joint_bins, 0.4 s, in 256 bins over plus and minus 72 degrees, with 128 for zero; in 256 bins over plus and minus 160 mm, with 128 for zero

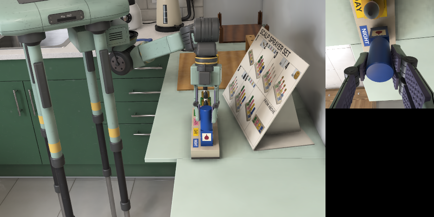R joints 49 111 80 64 -107 -96 8, 264 -634 1030, -12 -16 -98, 81 -58 0, 34. Torso joints 604. Base. Camera -245 -1577 1585, 33 83 -44, 91 -40 -7

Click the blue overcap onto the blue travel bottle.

129 129 127 126 128 127 129 0 128 128 128 128
